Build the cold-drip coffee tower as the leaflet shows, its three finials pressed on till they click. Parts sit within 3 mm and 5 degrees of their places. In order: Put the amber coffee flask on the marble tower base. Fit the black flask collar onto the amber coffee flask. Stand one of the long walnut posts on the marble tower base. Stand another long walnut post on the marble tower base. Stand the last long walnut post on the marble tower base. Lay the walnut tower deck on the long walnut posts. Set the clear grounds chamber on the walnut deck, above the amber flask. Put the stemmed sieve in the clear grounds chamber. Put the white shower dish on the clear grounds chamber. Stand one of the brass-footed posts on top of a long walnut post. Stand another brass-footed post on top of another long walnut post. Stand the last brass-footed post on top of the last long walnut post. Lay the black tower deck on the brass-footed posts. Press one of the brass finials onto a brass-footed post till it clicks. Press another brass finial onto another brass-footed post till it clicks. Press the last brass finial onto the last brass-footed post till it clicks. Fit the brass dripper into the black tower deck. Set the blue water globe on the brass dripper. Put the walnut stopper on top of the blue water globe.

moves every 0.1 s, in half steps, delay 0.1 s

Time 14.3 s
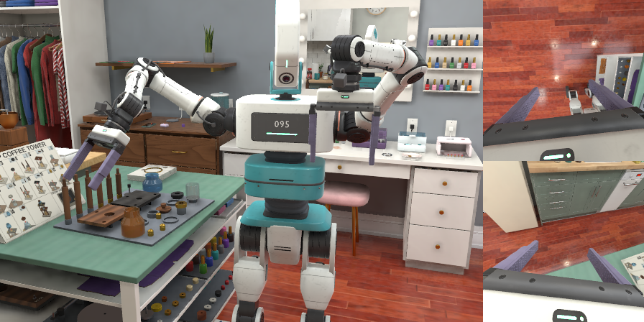C515 R386600560453573450427500568128e414532667 L560577526500600500403500522128e614522578

B436501484
B439501485
B444500486
B450500488
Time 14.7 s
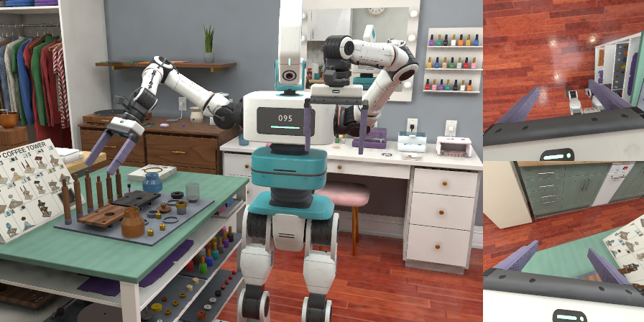C515 R389600596451573452430500572128e422532701 L561577554500600500404500527128e617522602

B457500490
B465501492
B473501493
B481500495
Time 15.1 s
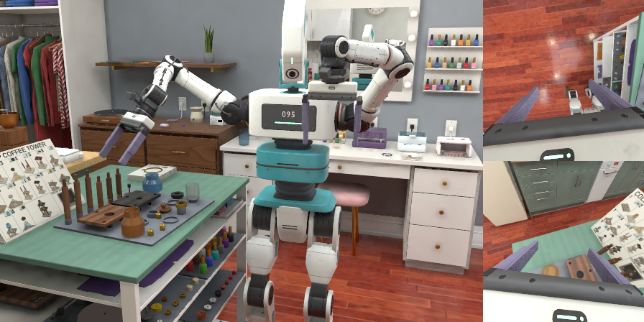C515 R392600621450573454433500574128e428532724 L562577573500600500405500530128e620522619

B491499498
hold
hold
hold
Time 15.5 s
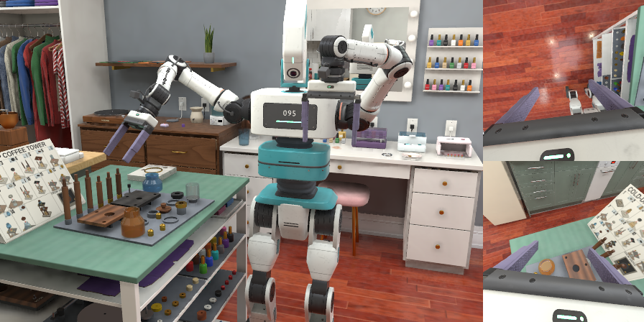C515 R393600627449573454433500574128e430532730 L563577578500600500405500531128e621522623

hold
hold
hold
hold
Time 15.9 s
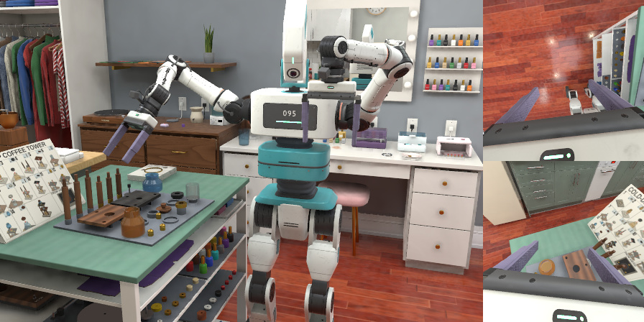C515 R393600626449573454433500574128e430532730 L562577577500600500405500531128e621522623

hold
R504490499501500497460
R509488495503500497460
R519514487509502490460
R530546481514504485500
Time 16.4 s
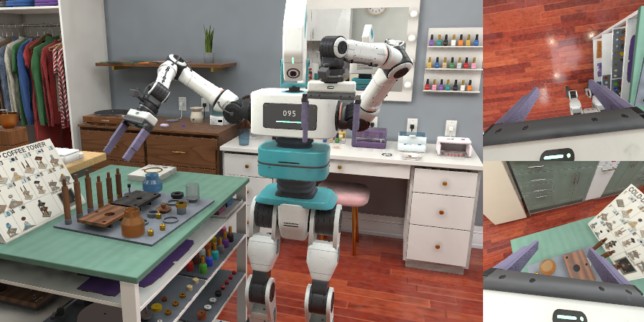C515 R393599626450574455433500574128e431530729 L562577577500600500405500531128e621522623

R536572477515504482500
R538588476514502480469
R533592480513502483500
R528588484510502486500
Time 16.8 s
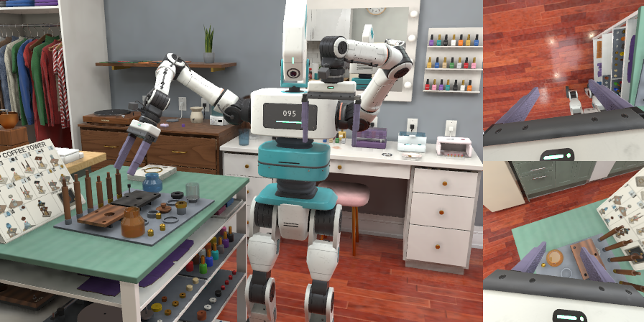C515 R401613621459585466436500576088e430530715 L562577577500600500405500531128e621522623

R519574489507500489500
R511558494504500494500
R505538496501500497500
R504522499
